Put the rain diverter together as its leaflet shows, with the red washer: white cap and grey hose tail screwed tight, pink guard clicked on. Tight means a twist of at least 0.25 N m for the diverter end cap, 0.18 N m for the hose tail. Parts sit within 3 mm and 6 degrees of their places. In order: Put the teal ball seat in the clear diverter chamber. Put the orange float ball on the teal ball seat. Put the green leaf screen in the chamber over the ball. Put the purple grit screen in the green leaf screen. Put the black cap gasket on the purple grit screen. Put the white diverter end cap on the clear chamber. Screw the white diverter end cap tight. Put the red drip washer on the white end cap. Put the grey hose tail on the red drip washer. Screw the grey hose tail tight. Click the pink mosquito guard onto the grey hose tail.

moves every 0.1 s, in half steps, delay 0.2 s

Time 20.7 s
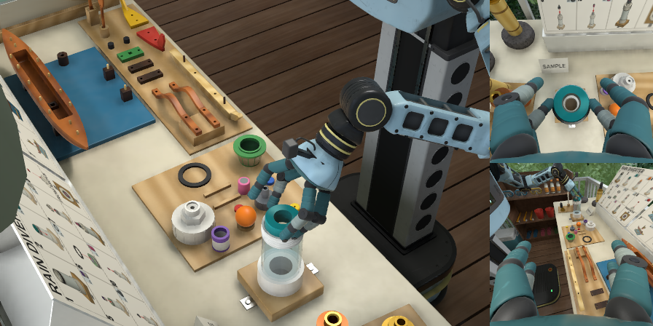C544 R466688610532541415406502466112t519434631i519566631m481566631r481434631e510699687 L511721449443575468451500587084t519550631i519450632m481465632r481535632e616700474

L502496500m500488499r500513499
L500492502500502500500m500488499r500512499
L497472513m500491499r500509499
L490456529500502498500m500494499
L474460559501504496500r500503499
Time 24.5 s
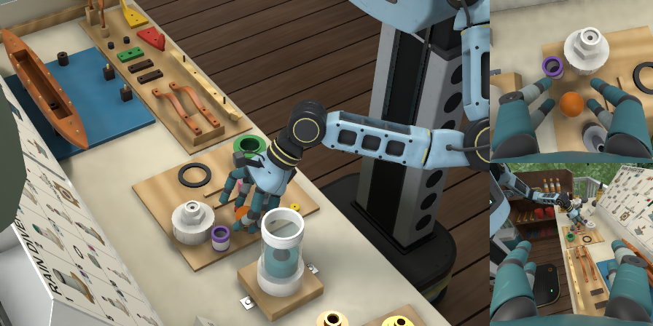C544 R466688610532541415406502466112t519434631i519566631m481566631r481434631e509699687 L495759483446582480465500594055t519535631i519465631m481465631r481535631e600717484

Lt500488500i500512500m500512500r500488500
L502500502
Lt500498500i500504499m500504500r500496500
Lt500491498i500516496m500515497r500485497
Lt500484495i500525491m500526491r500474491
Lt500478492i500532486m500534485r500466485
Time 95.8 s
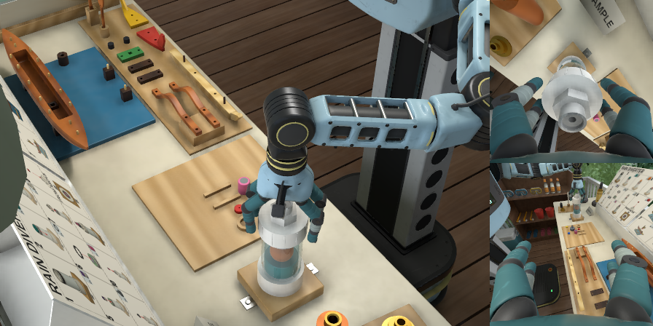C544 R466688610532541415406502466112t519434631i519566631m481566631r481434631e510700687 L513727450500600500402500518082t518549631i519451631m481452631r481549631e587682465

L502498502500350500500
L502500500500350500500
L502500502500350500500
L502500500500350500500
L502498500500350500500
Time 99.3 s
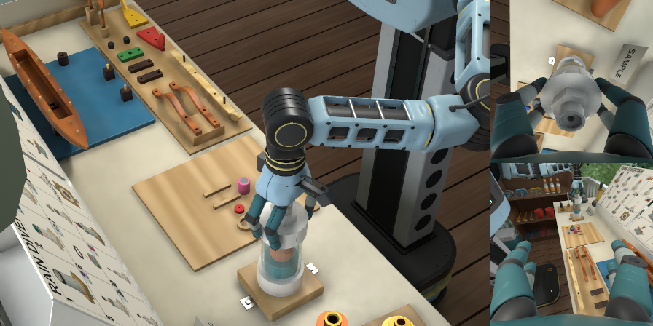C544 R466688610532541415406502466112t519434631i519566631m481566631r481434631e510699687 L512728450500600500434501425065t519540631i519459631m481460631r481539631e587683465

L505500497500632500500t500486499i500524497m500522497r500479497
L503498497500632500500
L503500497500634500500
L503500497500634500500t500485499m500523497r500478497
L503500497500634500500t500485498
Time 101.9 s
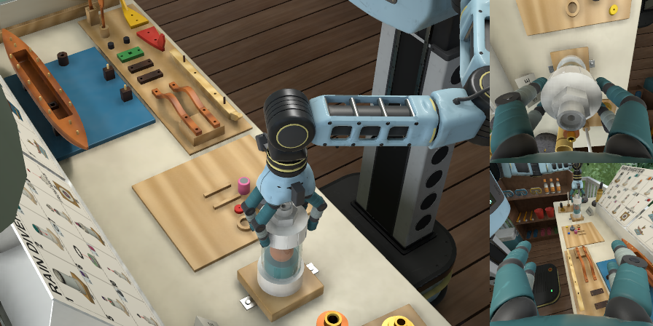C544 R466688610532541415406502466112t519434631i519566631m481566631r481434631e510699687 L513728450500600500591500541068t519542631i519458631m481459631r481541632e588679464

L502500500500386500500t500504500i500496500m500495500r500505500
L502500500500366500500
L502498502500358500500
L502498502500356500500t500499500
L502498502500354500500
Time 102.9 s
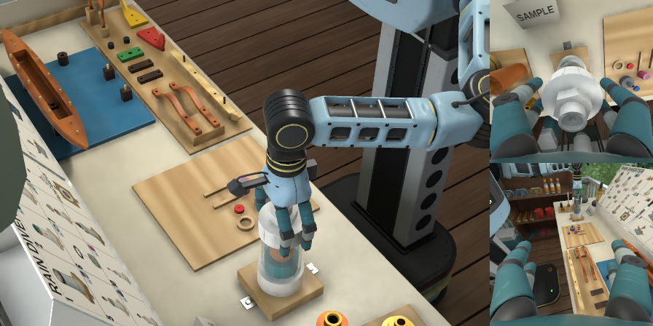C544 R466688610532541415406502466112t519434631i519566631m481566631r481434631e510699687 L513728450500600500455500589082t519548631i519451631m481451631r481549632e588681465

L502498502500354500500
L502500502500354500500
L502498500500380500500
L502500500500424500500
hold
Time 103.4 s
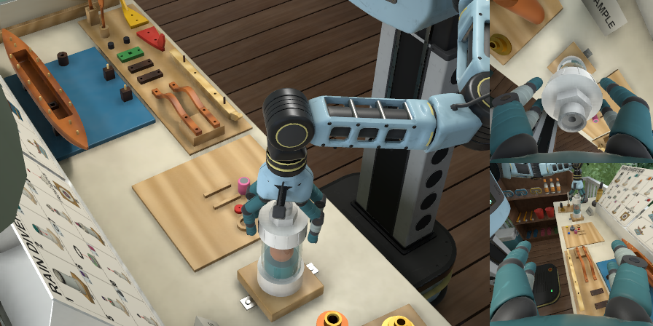C544 R466688610532541415406502466112t519434631i519566631m481566631r481434631e510699687 L513728450500600500400500506082t519548631i519451631m481451631r481549632e587682465

L502500502
hold
hold
L502498500500506500500t500494501i500505500m500505500r500496500
L502498500500516500500t500487501i500511500m500511500r500490500
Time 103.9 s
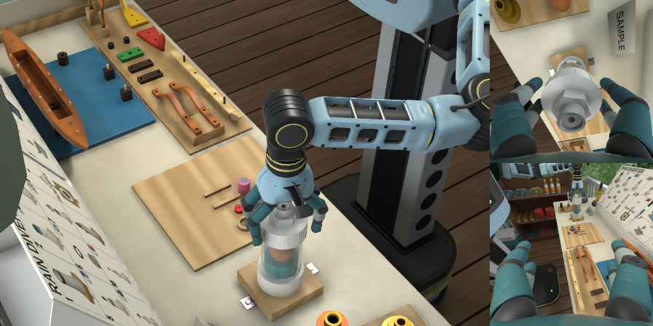C544 R466688610532541415406502465112t519434631i519566631m481566631r481434631e510699687 L513728450500600500404500473082t519548631i519451631m481451631r481549632e587683465

L502498502500538500500t500488500i500511500m500511500r500489500
L502500502500562500500t500497500i500504500m500509500r500490500
L502500502500586500500t499500500m500501500r500500499
L504500501500602500500t499491499i500515499m500515499r500486499
L504500501500612500500t499480497i500529495m500530495r500471496
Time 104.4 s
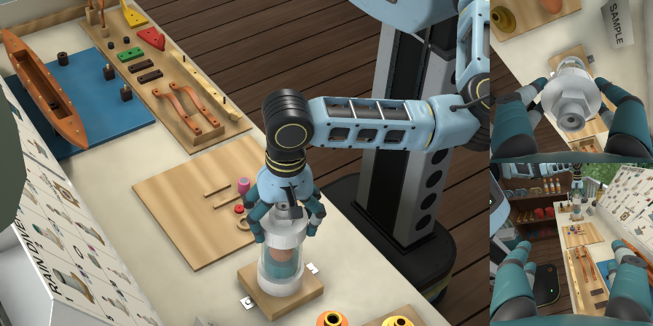C544 R466688610532541415406502466112t519434631i519566631m481566631r481434631e510699687 L513728450501600500401501485065t519540632i519459631m481458631r481543632e587683465

L502500502500616502500t500473494i500537490m500539490r500461491
L502498502500618502500
L504498501500618500500
L504498501500616500500t499476495
L504498501500614500500i500535491m500536491r500464491
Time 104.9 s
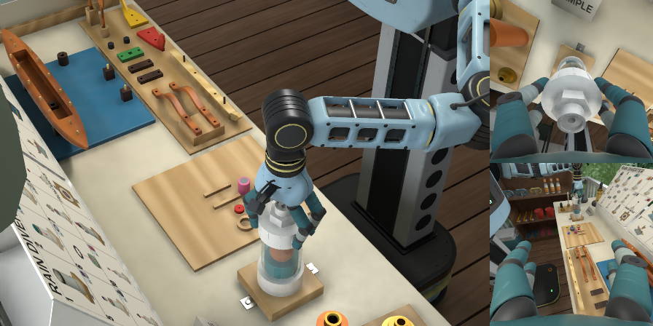C544 R466688610532541415406502466112t519434631i519566631m481566631r481434631e510699687 L512728450500600500418500557062t519539631i519462631m481460631r481541631e587682465

L506498501500602502500
L506498501500588502500
L506498499500570500500t499477495i500534491r500465492
L506498499500556500500
L506498499502544500500
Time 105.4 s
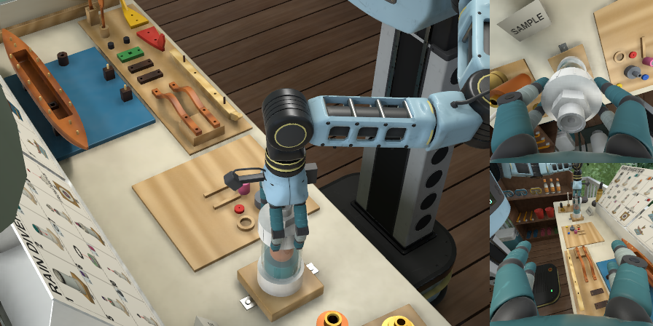C544 R465688610532541415406502466112t519434631i519566631m481566631r481434631e510699687 L512728450500600499489501599061t520539631i519461631m481460631r481541631e588681465

L506498499502536500500t499478496i500533492m500535492
L506498499502532500500
L506498499500532502500m500534492r500466493
L506498499500532502500
L506498499500530500500
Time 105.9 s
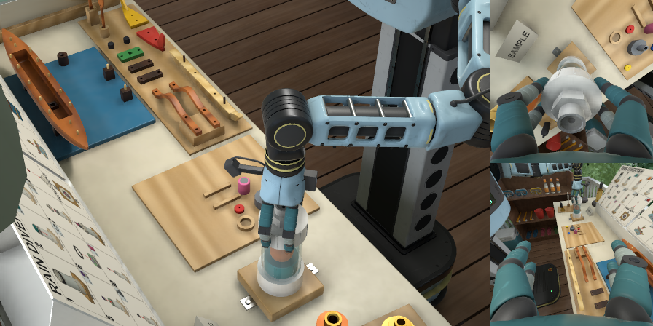C544 R465688610532541415406502466112t519434631i519566631m481566631r481434631e510699687 L512728450500600500523500597062t520539631i519461631m481460631r481541631e588680465

L506498499502530500500
L506498499502530500500
L506498499502530500500
L506498499500532500500
L505498497500532500500
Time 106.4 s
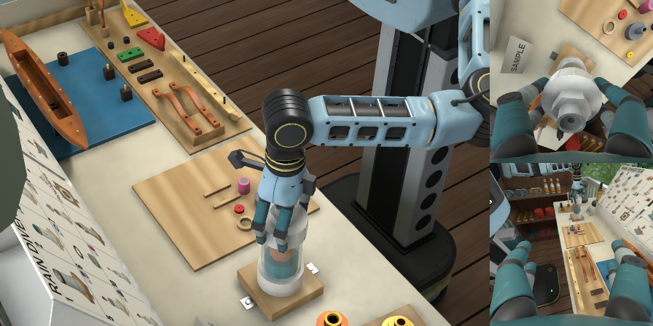C544 R465688610532541415406502465112t519434631i519566631m481566631r481434631e510699687 L512728450500600500544500590061t520539631i519461631m481460631r481541631e588680465

L505498497500530500500
L505498497502526500500
L505498497502520500500
L504500499500494500500
hold
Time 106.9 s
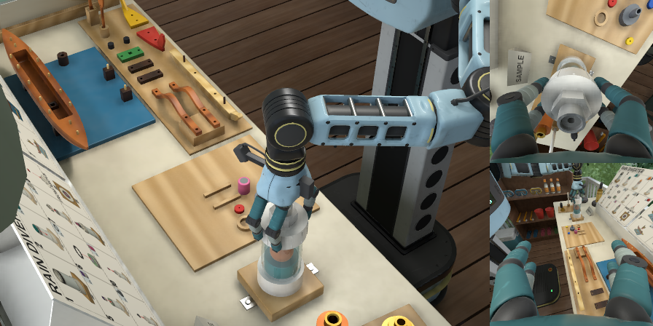C544 R466688610532541415406502465112t519434631i519566631m481566631r481434631e510699687 L512728450500600499560501580061t520539631i519461631m481460631r481541631e588680465

hold
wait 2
Lt499483497i501526495m501528495r501472495
Lt499490501i501518499m501519499r501482500
Lt499508503i500497503m500500503r500502503
Lt499520502i500483502m500480501r500515502
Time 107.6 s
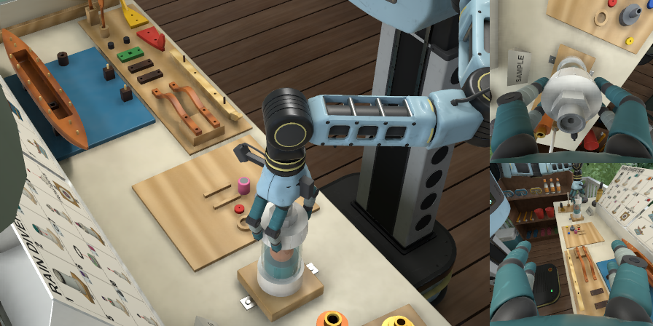C544 R466688610532541415406502465112t519434631i519566631m481566631r481434631e510699687 L512729450500600499560501580062t520539631i519461631m481459631r481541631e588680465

Lt499525499i500477500m500476499r500521500
hold
Li500486497m500489498r500513497
hold
hold
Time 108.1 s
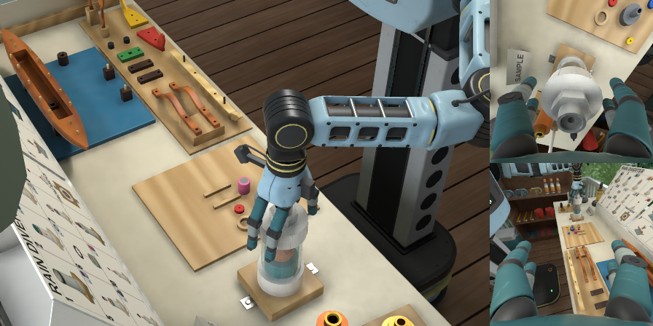C544 R466688610532541415406502465112t519434631i519566631m481566631r481434631e510699687 L513729450500600499560500580109t519564632i519440633m481437632r481561633e588680465

L502464500t500490500i500510500m500510500r500491500
L500430502500496502500t500488500i500512500m500512500r500488500
L493404516499484504500t500490499i500511499r500489499
L485402534496466509500t500490499i500510499m500509499r500490499
L471440562493444516500t500489498i500511498m500510499r500489498
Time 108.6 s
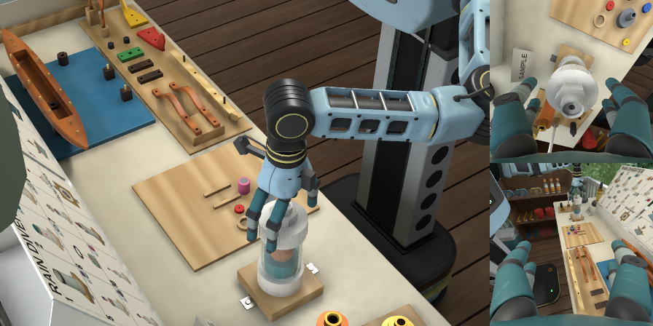C544 R466688610532541415406502465112t519434631i519566631m481566631r481434631e510699687 L512722450499600499558501581095t519555632i519444632m481444632r481556632e588678464

L459490583492426520500t500488492i500512492m500511497r500488492
L452530599494414526500t500485485i500514486m500511490r500486486
L449550604496410530500t500485484i500516483m500516484r500484483
L449560604499408533500t500488487i500513486m500515483r500487486
L451568601502408534500t500491492i500510490m500512487r500490490
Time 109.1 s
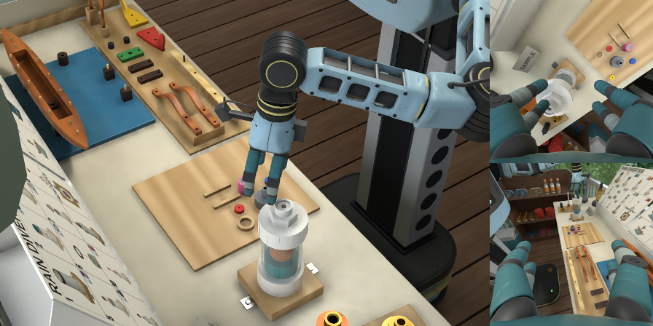C544 R466688610532541415406502465112t519434631i519566631m481566631r481434631e510699687 L506715462490599492523510597062t519538623i519460625m481457628r481540625e586677464

L456584596502408536500t500492495i500509494m500509491r500491494
L460598585500410537500t500497498i500508497m500508495r500492497
L468616569497418533500t500496500i500503499m500502498r500497499
L477626552496426530500t500497500i500503500m500504499r500497500
L487632534493436524500t500498499i500502499m500503499r500498499
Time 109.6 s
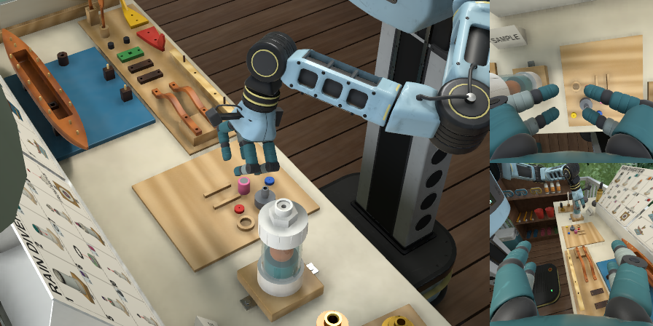C544 R466688610532541415406502465112t519434631i519566631m481566631r481434631e510699687 L494732483475594478450507586028t519523609i519478609m481477609r481522609e580687468

L496628519492446518500t500497498i500506497m500507497r500494497
L500608510491458514500t500499499i500502499m500501499r500498499
L503584503492470510500t500500501i500500501m500500501r500500501
L504552501
Lm500500501
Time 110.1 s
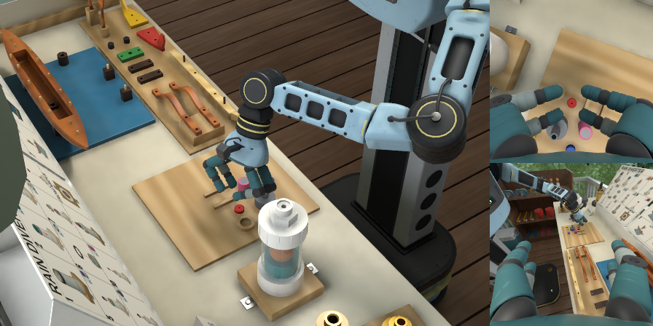C544 R466688610532541415406502466112t519434631i519566631m481566631r481434631e510699687 L491757489474589463419501559021t519519608i519482608m481481608r481518608e575701475

L504510499498498502500
hold
hold
hold
hold
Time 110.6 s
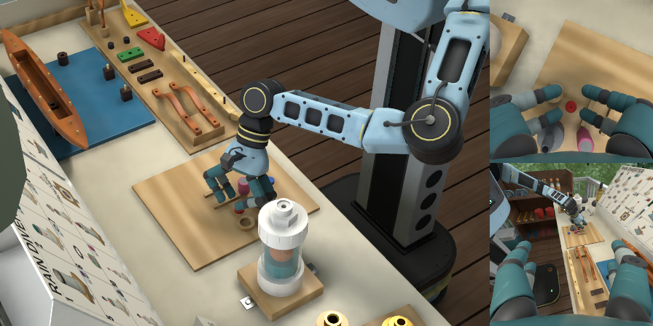C544 R466688610532541415406502465112t519434631i519566631m481566631r481434631e510699687 L492762489475588460416500554023t519520609i519481609m481480609r481519609e574704478

hold
hold
L503498497
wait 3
L502518500
L502534500
L502532500502500500500
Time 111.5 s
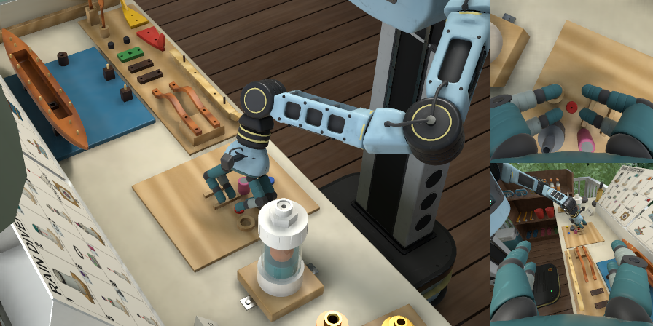C544 R466688610532541415406502465112t519434631i519566631m481566631r481434631e510699687 L492762488474588460416500554023t519520609i519481609m481481609r481519609e574704477

L502518500
hold
hold
hold
hold
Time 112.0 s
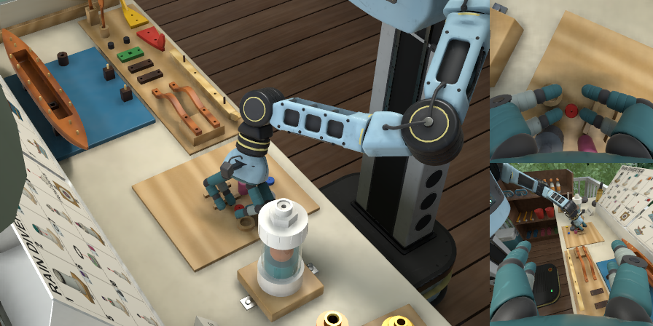C544 R466688610532541415406502465112t519434631i519566631m481566631r481434631e510699687 L492767488475589461416500554023t519520609i519481609m481481609r481519609e574705478

hold
L502500500t500495500i500505500m500505500r500495500
L502502500
Lt500495500i500505500m500505500r500495500
Lt500495500i500505500m500505500r500495500
Lt500495500i500505500m500505500r500495500
Lt500495500i500505500m500499500r500501500
Lt500495500i500505500m500499500
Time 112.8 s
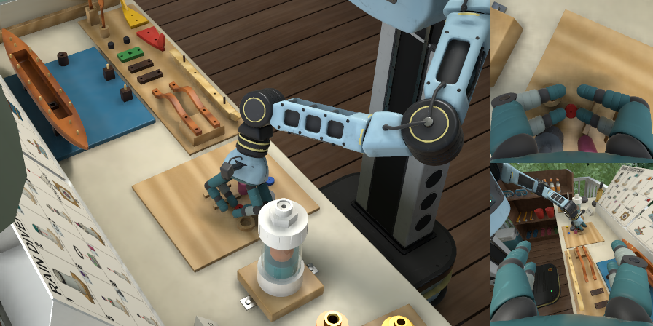C544 R466688610532541415406502466112t519434631i519566631m481566631r481434631e510699687 L492767488475589461416500554011t519513609i519487609m481486609r481514609e574705479

Lt500495500i500505500r500501499
Lt500497500i500503500m500501500r500499500
Lt500500499i500501498m500503498r500496498
hold
hold
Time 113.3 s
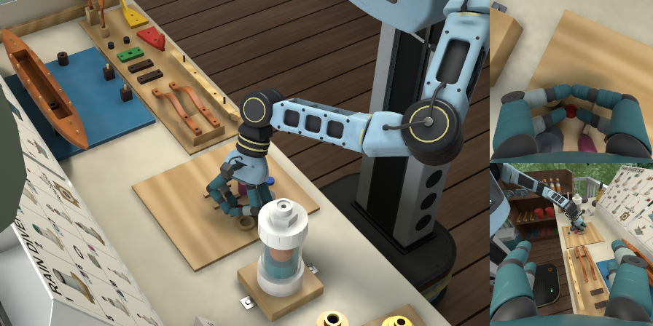C544 R466688610532541415406502465112t519434631i519566631m481566631r481434631e510699687 L492767488475589461416500554000t519506610i519493610m481486609r481514609e574705479

Lt500499499i500502498m500503498r500497498
Lt500499499m500504498r500496498
L502496500
L502492500i500501500m500502499r500498499
L502472500
L503444497500502500500
L506412492500506500500
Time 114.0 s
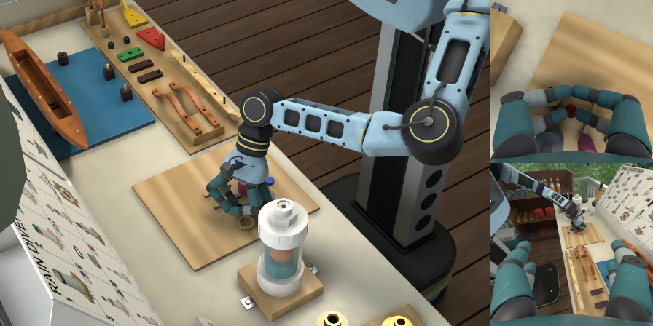C544 R466688610532541415406502465112t519434631i519566631m481566631r481434631e510699687 L492767488475589461416500554000t519507608i519493608m481487608r481512609e574705478

L509388484500508502500
L516376472500512500500
L523372458500512500500m500502499r500498499
L530378442500514500500
L537384428500516500500
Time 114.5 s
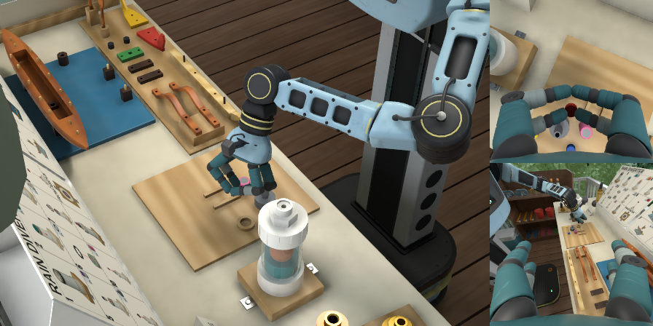C544 R466688610532541415406502465112t519434631i519566631m481566631r481434631e510699687 L493749486472588462418499558000t519507608i519493608m481487608r481512608e577699474

L543394417500518500500
L547400409500518500500
L550406403500518500500
L552408402500518500500
L552414402498518498500
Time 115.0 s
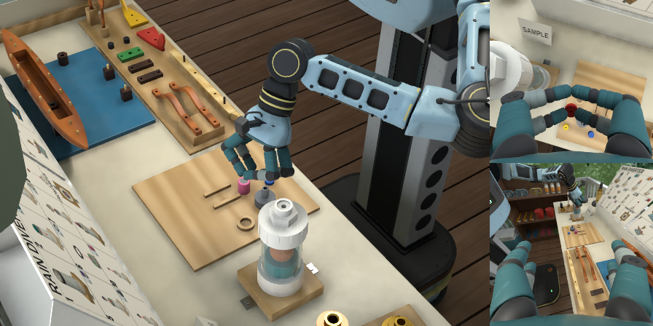C544 R466688610532541415406502465112t519434631i519566631m481566631r481434631e510699687 L499728474468588465425499566000t519507608i519493608m481488608r481512608e589687466

L550424405498518500500
L541452419498514500500
L530492444500510500500
L518516469
hold
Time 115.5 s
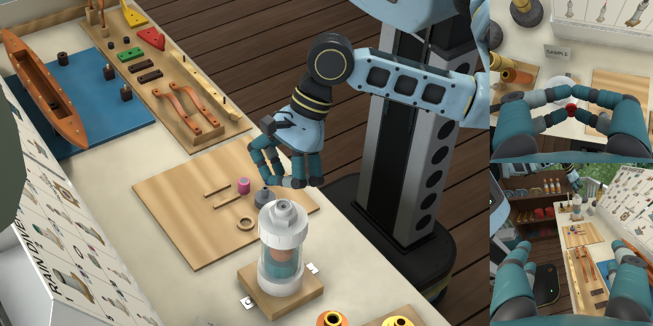C544 R466687610532541415406502465112t519434631i519566631m481566631r481434631e510699687 L509710452464588470435500576000t519507608i519493608m481488608r481512608e604678464

hold
L502502500
hold
hold
hold
hold
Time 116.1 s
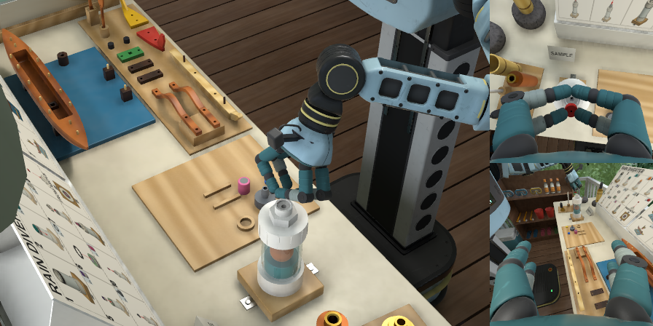C544 R466687610532541415406502465112t519434631i519566631m481566631r481434631e510699687 L511712448463588470437500577000t519507608i519493608m481487608r481512609e607677464

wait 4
L493500497m500502499
L488502494
L486506491
L488508492
L492508494
L498508498
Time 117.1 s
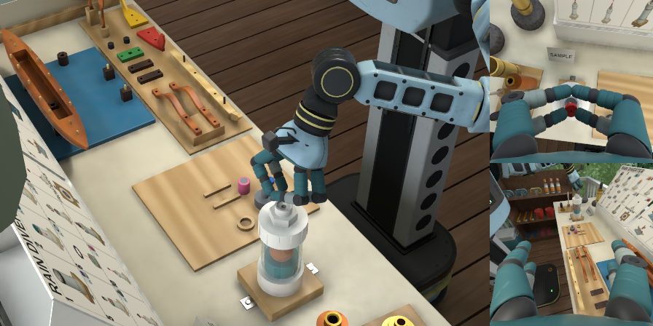C544 R466688610532541415406502466112t519434631i519566631m481566631r481434631e510699687 L509713447464588471437500577000t519507608i519493608m481487609r481512609e605678464

L500508500
L502510502
L502508502
L502508502
hold
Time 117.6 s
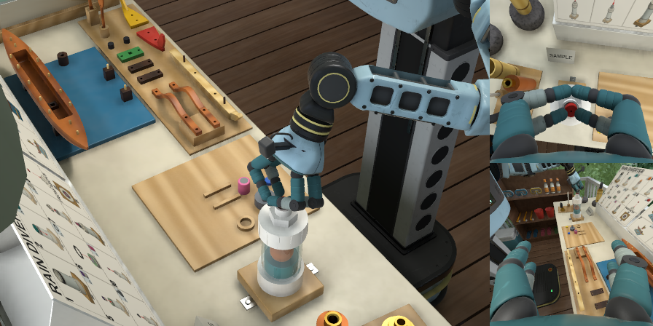C544 R466687610532541415406502466112t519434631i519566631m481566631r481434631e510699687 L508715447464588470437500577000t519507608i519493608m481487609r481512609e604679464

hold
hold
hold
hold
hold
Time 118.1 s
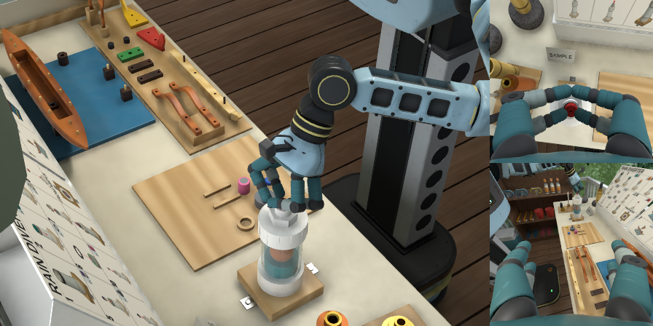C544 R466687610532541415406502465112t519434631i519566631m481566631r481434631e510699687 L508716447463588470437500577000t519507608i519493608m481487609r481512608e604679464

Lt500501500i500499500m500501499r500499500
L502498500t500509502i500492502m500495501r500505501
Lt500513502i500484502m500489501r500512502
Lt500517502i500482502m500487502r500514502
L502496500
L500490502500498500500
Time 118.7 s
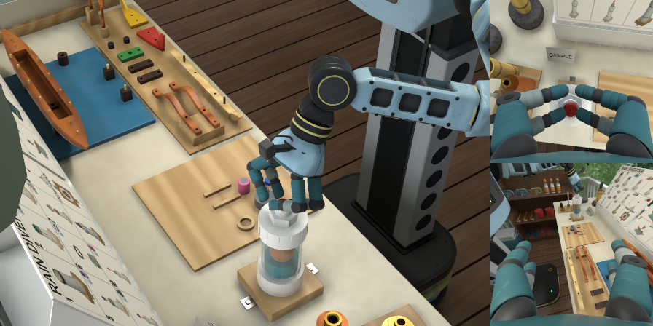C544 R466688610532541415406502466112t519434631i519566631m481566631r481434631e510699687 L508716447463588470437500577012t519515610i519486610m481483609r481516609e604679464

L501470512504490501500
L499452525511478502500
L501468551523456501500
L500498574533434501500
L497526589537418500500
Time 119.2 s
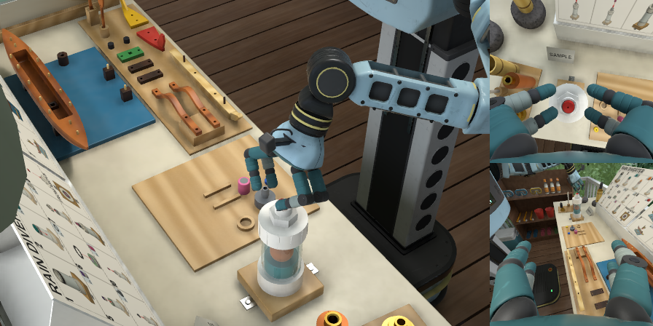C544 R466687610532541415406502466112t519434631i519566631m481566631r481434631e510699687 L508713448464589470434499575037t519526611i519474611m481474611r481526610e603678464

L497540595539412499500
L498544599536408498500
L498544599534406495500
L498544599531404493500
L497546597527404492500e436520516
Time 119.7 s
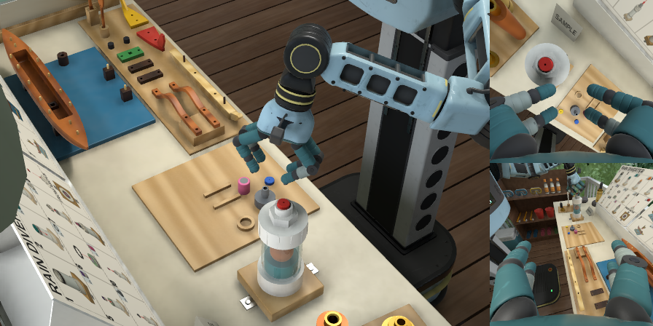C544 R466688610532541415406502466112t519434631i519566631m481566631r481434631e510699687 L508716466478595478405484526037t519526611i519474611m481474611r481526610e593682465

L497552595524404490500e443506513
L500558590520404489500e450506513
L500572582519402492500
L502588571517402494500
L502606555514408499500
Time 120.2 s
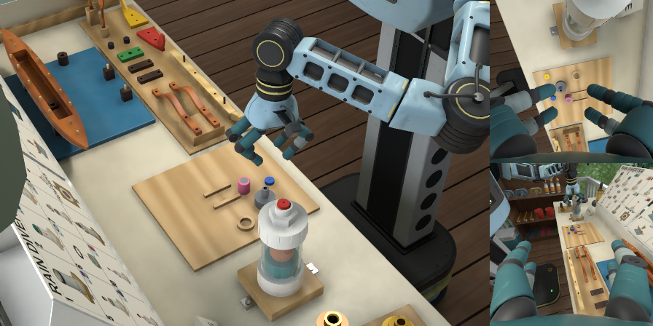C544 R466688610532541415406502466112t519434631i519566631m481566631r481434631e510699687 L507726486496599488410491457037t519526611i519474611m481474611r481526610e580687468

L502612538513416503500
L503602524509434504500
L503580512507452505500
L503550503505472505500
hold
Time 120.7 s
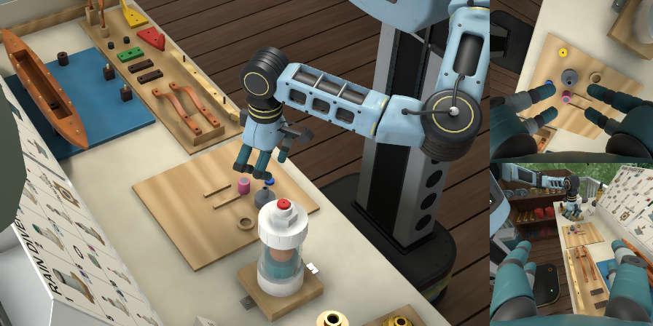C544 R466688610532541415406502466112t519434631i519566631m481566631r481434631e510699687 L507747497502600498453499411037t519526611i519474611m481474611r481526610e578697472

hold
hold
hold
hold
hold
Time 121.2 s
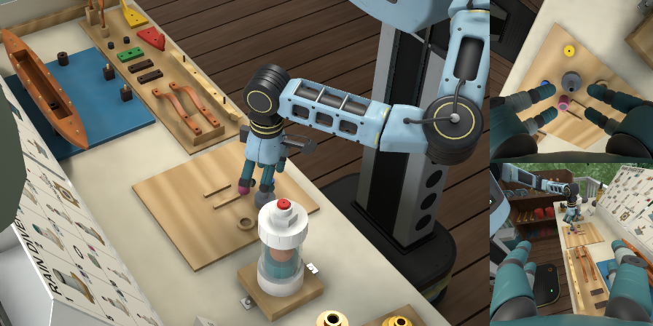C544 R466688610532541415406502465112t519434631i519566631m481566631r481434631e510699687 L507753498501600500465500406037t519526611i519474611m481474611r481526610e579699473

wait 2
Lt500502502i500498502m500498502r500502502
Lt500510512i500490512m500490512r500511512
Lt500523519i500475519m500475519r500525520
Lt500531516i500467517m500467517r500533517
Lt500525509i500472510m500472510r500528510
Li500485503m500485503r500515503
Lt500508500i500492500m500492500r500508500
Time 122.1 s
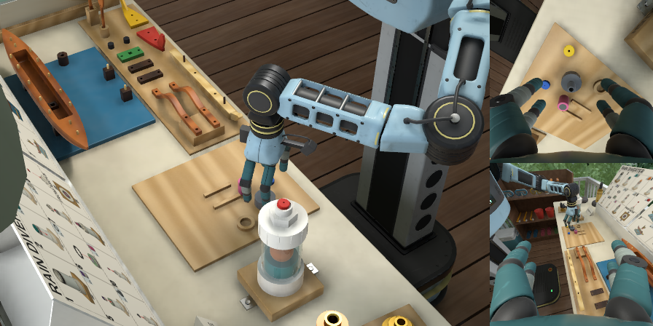C544 R466688610532541415406502465112t519434631i519566631m481566631r481434631e510699687 L507753498501600500465500406082t519549629i519452629m481452629r481548629e579699473

Lt500504499
hold
L502504500t500489500i500512500m500512500r500488500
L502514500t500488500i500512500m500512500
L502524500t500489500i500511500m500511500r500489500
L502530500t500489499i500510499m500510499r500490499
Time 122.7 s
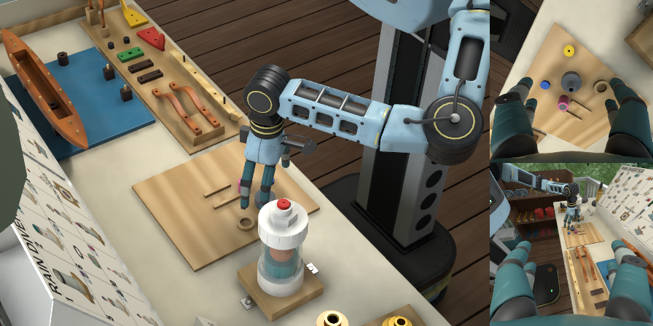C544 R466688610532541415406502465112t519434631i519566631m481566631r481434631e510699687 L507754498501600500465500406104t519559632i519440632m481440632r481560632e579699473

L502532502t500489500i500511500m500511500r500489500
L502532502t500488500i500511500m500511500r500489500
L502532502498500502500t500488500i500511500m500511500r500488500
L502530500t500488500i500511500m500511500r500488500
L502524500t500488500i500511500m500511500r500489500
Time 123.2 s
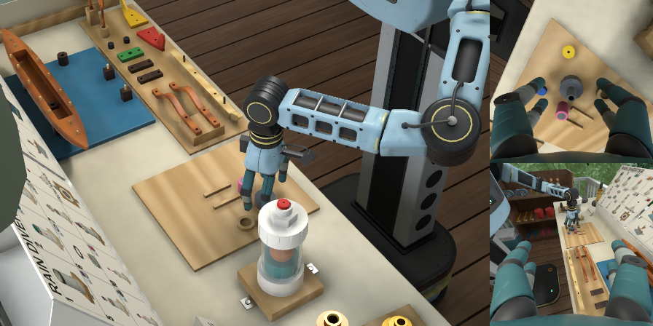C544 R466688610532541415406502466112t519434631i519566631m481566631r481434631e510699687 L507760498501600500465501406070t519542631i519456631m481456631r481543631e580701474

L502514500t500495500i500512500m500512500r500489500
L502506500t500495500i500505500m500505500r500495500
Li500505500m500505500r500495500
Lt500496499i500504499m500504499r500496499
Lt500493499i500510498m500510498r500490498
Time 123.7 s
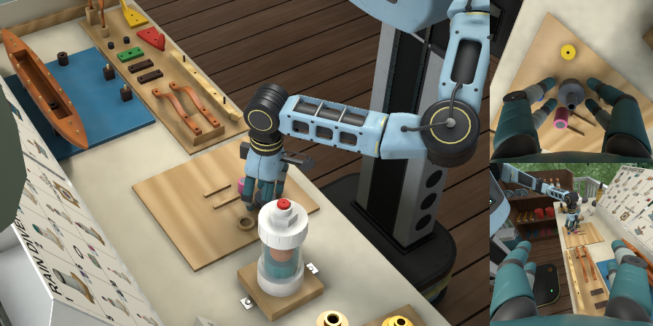C544 R466688610532541415406502466112t519434631i519566631m481566631r481434631e510699687 L507764498500600500465500406044t519530631i519470632m481470632r481530631e580703475

Lt500498499i500504499m500503499r500497499
Lt500501500i500500501m500500501r500501500
Lt500503501i500497501m500497501
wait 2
L502500500t500488500i500511500m500512500r500489501
L502502500i500512500m500512500
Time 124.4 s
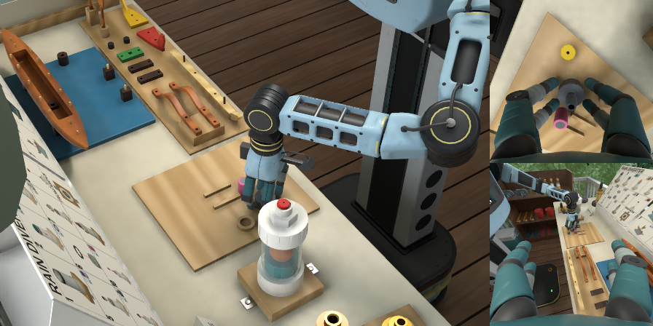C544 R466688610532541415406502466112t519434631i519566631m481566631r481434631e510699687 L507764498500600500465500406037t519526631i519474631m481474631r481526631e580703475

Lt500497499i500503499m500503499r500498500
Lt500493497i500512496m500512496r500489496
Lt500485494i500523490m500523490r500478490
Lt500478490i500532483m500532483r500469483
L502496502t500479490i500531483m500531483r500469483
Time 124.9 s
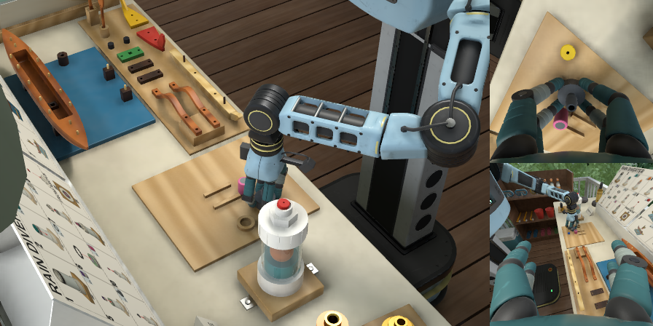C544 R466688610532541415406502466112t519434631i519566631m481566631r481434631e510699687 L507764498500600500465500406018t519517630i519483630m481483631r481518631e580703475

L502486502500498500500t499481491i500530484m500529484r500471484
L502458500500490500500t499482492i500529484m500528485r500472485
L502426500500480500500t499483492
L502396500500470500500
L502376500500462500500
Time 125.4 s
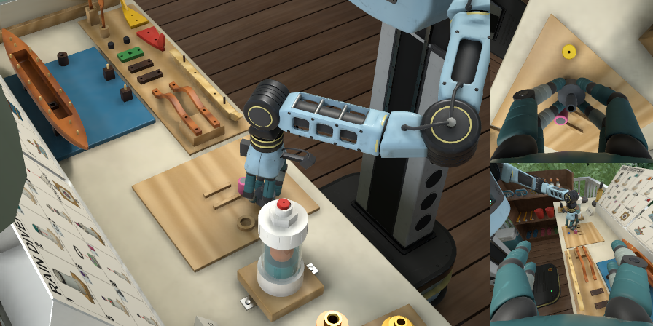C544 R466688610532541415406502465112t519434631i519566631m481566631r481434631e510699687 L507762498500600500466500406015t519515629i519484630m481485630r481516630e580702475

L503364495502458498500
L504360489502452498500e481438478
L505364474502446498500e487416470
L504370456500440498500e497402468
L508386435500434500500e510404471
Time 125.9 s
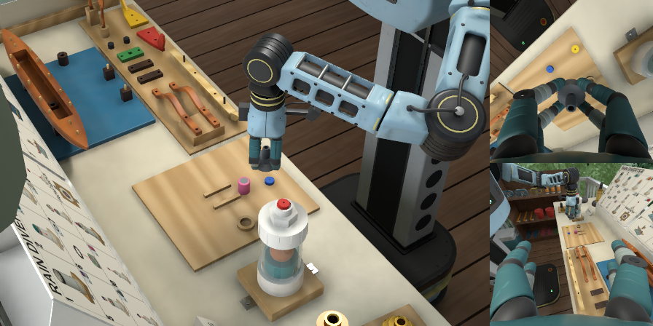C544 R466688610532541415406502465112t519434631i519566631m481566631r481434631e510699687 L507735497500600500496500400015t519515629i519484630m481485630r481516630e578695471

L507402414502430500500e519420477
L510424399502430500500e523444485
L510440389502430500500e520462489
L511450383500430500500
L512456378498428500500
